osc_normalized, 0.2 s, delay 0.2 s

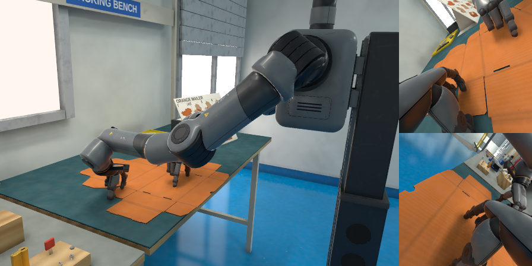R 497 -56 836, 0 1 -100, 7 100 1, 65, tips 17 -10 122, 29 101 125, 6 44 75, -13 40 67. L 639 144 823, 4 -10 -99, -36 93 -11, 28, tips 16 -15 108, 27 -76 109, 6 -44 75, -13 -40 67. Base. Camera -14 931 1299, 39 -89 -24, -91 -41 4

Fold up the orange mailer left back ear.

[0.000, 0.000, 0.000, 0.000, 0.000, 0.000, -0.03, 0.000, 0.000, 0.000, 0.000, 0.000, 0.000, 0.000, 0.000, 0.000, 0.000, 0.000, 0.000, 0.003, 0.010, 0.045, -0.168, -0.060, -0.001, 0.47, 0.007, -0.004, -0.006, 0.000, 0.000, 0.000, 0.000, 0.000, 0.000, 0.000, 0.000, 0.000, 0.000, 0.000, -0.001]
